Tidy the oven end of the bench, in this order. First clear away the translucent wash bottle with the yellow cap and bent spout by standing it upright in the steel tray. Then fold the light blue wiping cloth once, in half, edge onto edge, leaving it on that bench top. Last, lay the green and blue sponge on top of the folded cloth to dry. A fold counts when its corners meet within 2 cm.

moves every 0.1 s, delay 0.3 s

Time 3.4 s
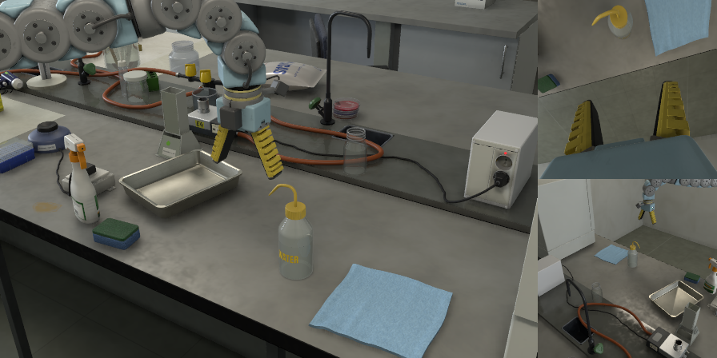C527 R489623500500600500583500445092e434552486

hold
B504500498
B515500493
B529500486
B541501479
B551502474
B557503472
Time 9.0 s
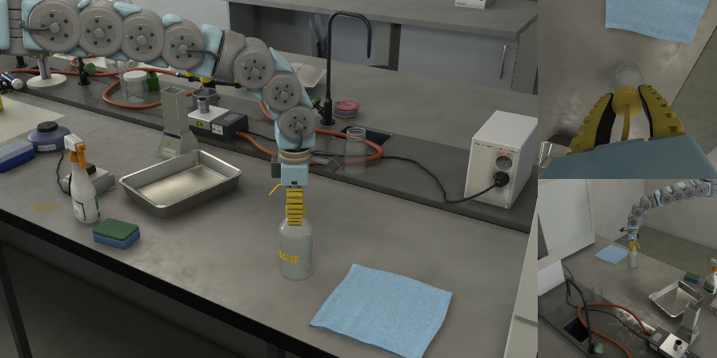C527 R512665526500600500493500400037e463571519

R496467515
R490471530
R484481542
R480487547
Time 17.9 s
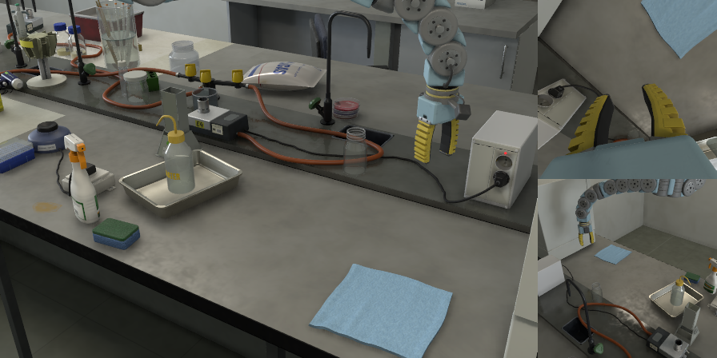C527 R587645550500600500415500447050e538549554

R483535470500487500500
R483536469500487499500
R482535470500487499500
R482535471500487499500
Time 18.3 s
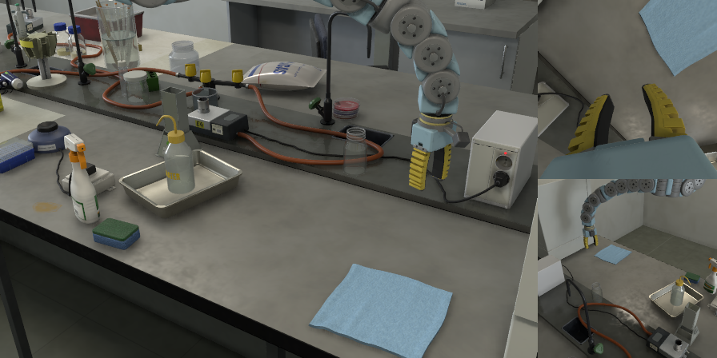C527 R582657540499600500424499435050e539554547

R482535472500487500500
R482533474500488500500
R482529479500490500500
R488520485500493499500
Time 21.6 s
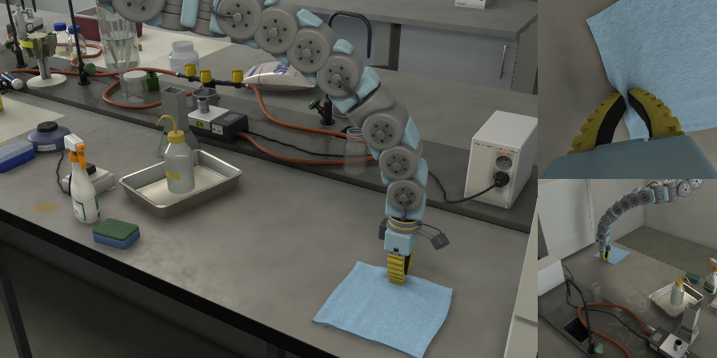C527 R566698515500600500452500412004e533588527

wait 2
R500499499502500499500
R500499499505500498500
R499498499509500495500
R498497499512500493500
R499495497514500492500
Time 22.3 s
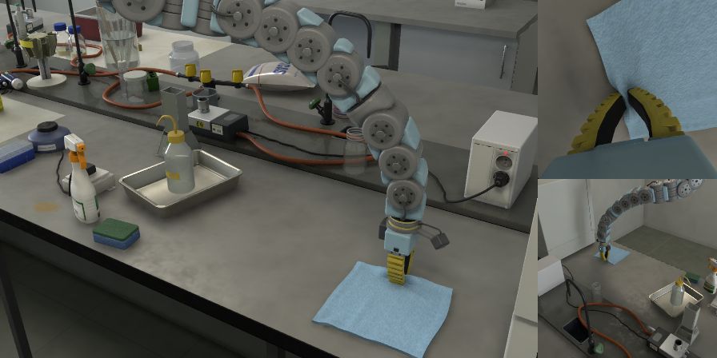C527 R566698515501600501452501412004e533587525

R497496498516500492500
R499496496517500491500
R499496497517500491500e484510468
R498495495517500490500e480514472
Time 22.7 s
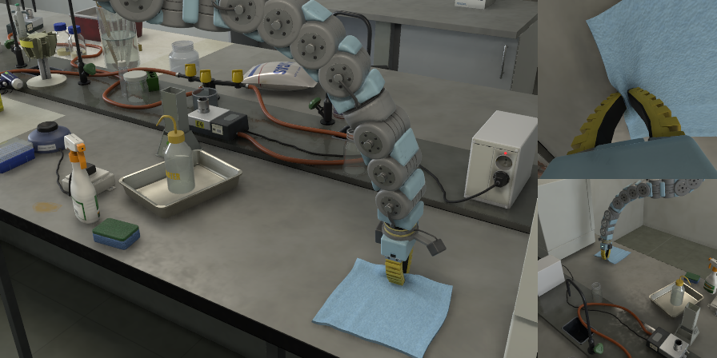C527 R565697515509598517453520414004e533583512

R497494494518500490500
R495495491518500491500
R494494489516500491500
R489492481510500494500
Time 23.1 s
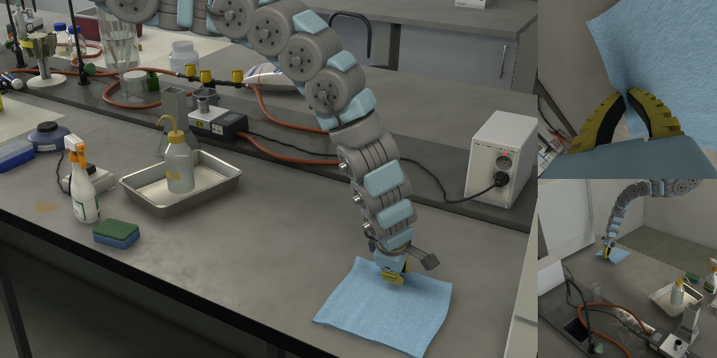C527 R565694513522589540457546422004e527586498

R483493472503500499500
R482495466494500504500
R481497467487500507500
R482499469484500509500e505475500
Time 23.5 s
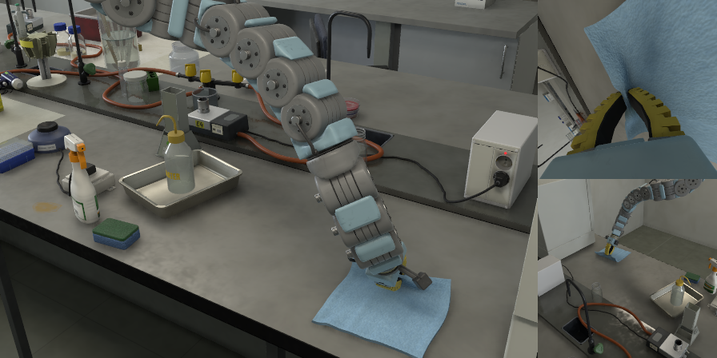C527 R562692508532576557463565434004e518593487

R483500471484499510500
R484503470483499510500
R483505471483500510500
R484508473484500509500
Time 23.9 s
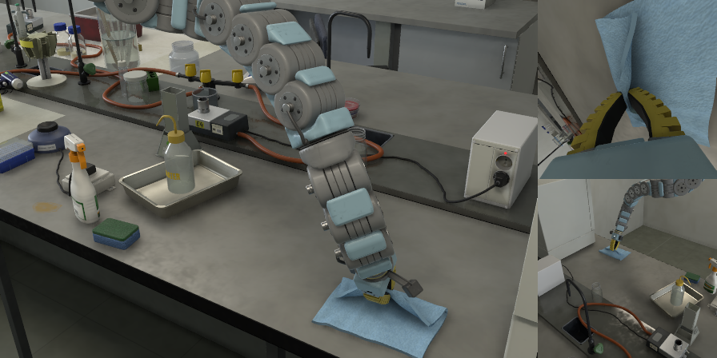C527 R554690493525586545458551425004e517584483

R486512474486500508500e500512522
R488514481490500506500
R492511489493500504500
R497505493496500502500
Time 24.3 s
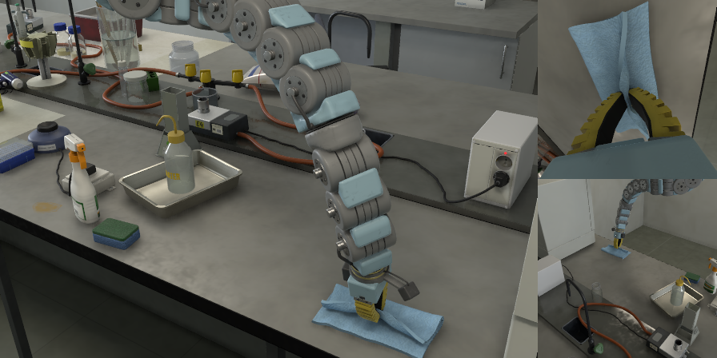C527 R547692480513596523454526415004e519579484

R500502500498500501500
hold
hold
hold
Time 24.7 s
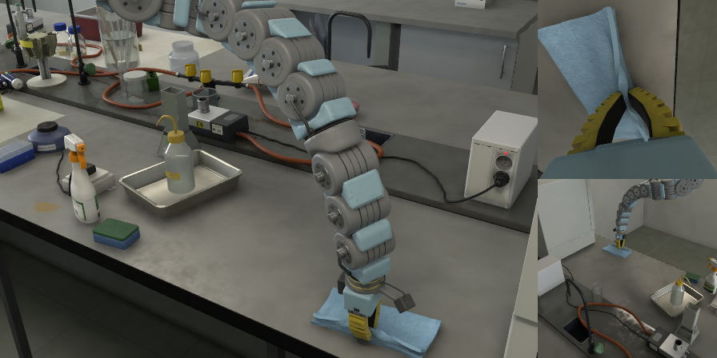C527 R543696474507599513452515413004e518584489

R498497497500500500511
R496495494500500500526
R496493492
R495492492500500500517
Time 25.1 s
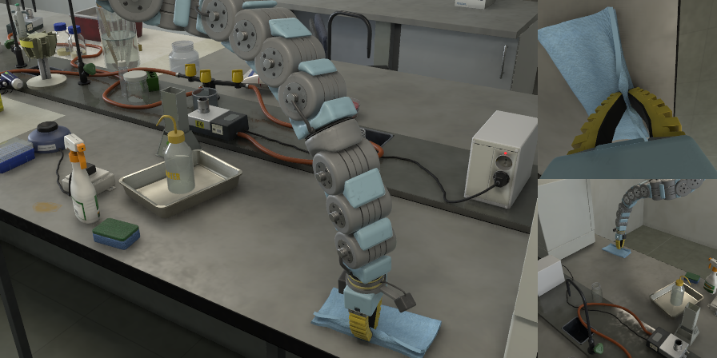C527 R543696474507599512452514413004e518584490

R494488490498500501500
R494486491497500502514
R497482495497497502500
R498480496496495503506
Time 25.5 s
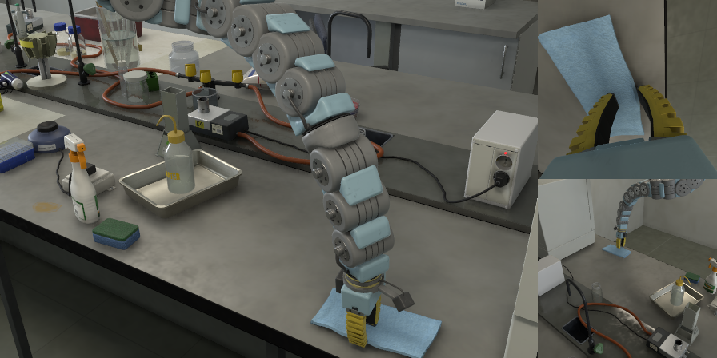C527 R542693471507599512452514413043e517581488

R500484498497490502500e502484503
R499491498498485501500e503487493
R498495496498482501500e503491493
R500497498498482500504
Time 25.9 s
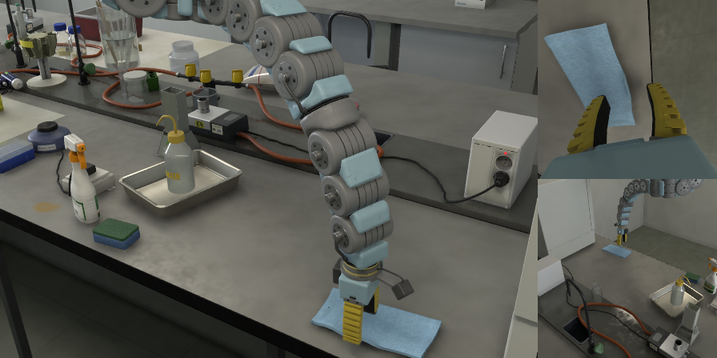C527 R540685468504600507455509411064e517574489

R499499498499482500500
R498500498499482501500
R499499498499482500500
R499500498500482500503e499503504
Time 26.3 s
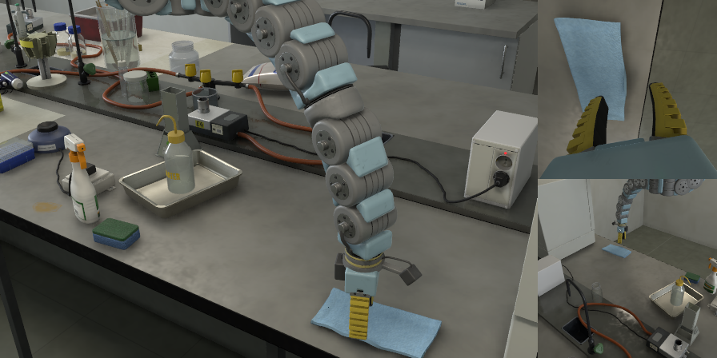C527 R540683467502600505479505402068e518569487

R500499497499482500500
R499500499499482500500
R501498498499482500500
R500499498499482500500e501500500
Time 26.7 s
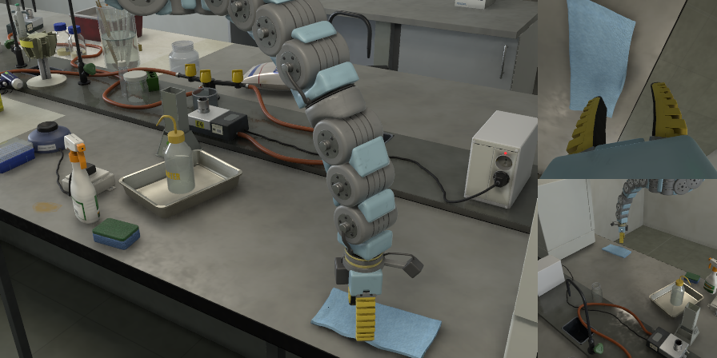C527 R539682466501600504507504400072e518569486

R500499497500482500500
R499500497500482500504
R500499497499483499500e498501504
R500499498499483499500
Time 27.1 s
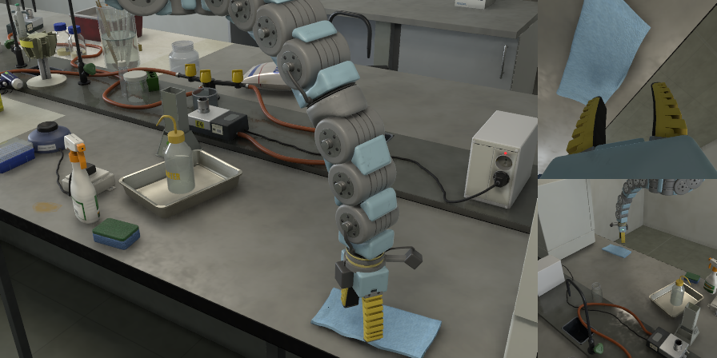C527 R539682465500600503534503406072e518569486

R500499498499482500500
R502499497499482500500e502498498
R501500499500482500500e501501500
R500499497500482500503e499504504
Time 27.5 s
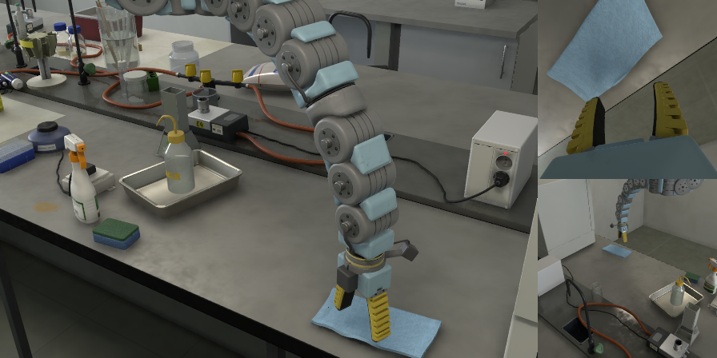C527 R539682464500600502558502419076e518569486

R501499497499482500500
R501499498499482500500
R502498498499484499500
R500499498500487499500e498500500
